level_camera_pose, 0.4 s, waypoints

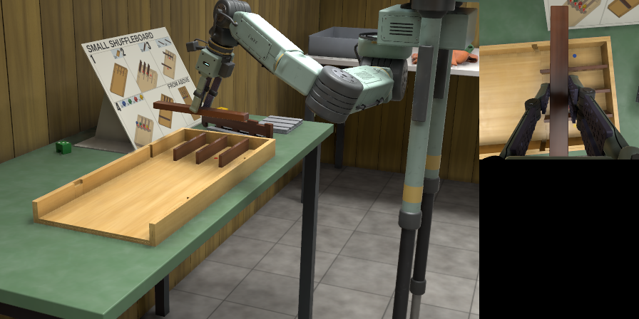R -96 387 1706, -33 93 18, 47 -1 88, 27. Base. Camera 543, 0 30 95, 100 -1 0
R476597677467593518547499588027 B500500500

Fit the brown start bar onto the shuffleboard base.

R463596642466593516543500590000
